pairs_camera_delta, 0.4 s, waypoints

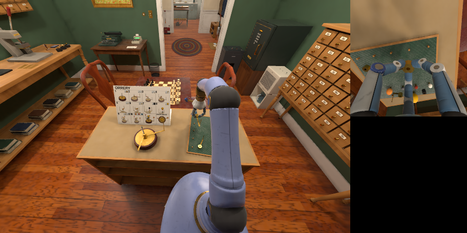R 158 -11 851, -1 68 73, 77 -46 44, 18, tips 0 -16 145, 14 7 145, -17 9 146. Base. Camera 740, 0 -68 -74

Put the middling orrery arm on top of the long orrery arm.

position x=-113 y=+8 z=-54 rotation rx=-0.1 ry=-11.7 rz=-13.0 grip=-14 thumb thumb_x=+0 thumb_y=+18 thumb_z=-10 index index_x=-23 index_y=-11 index_z=-15 middle middle_x=+25 middle_y=-14 middle_z=-16 | base forward=+0 left=+0 turn_left=+0.0
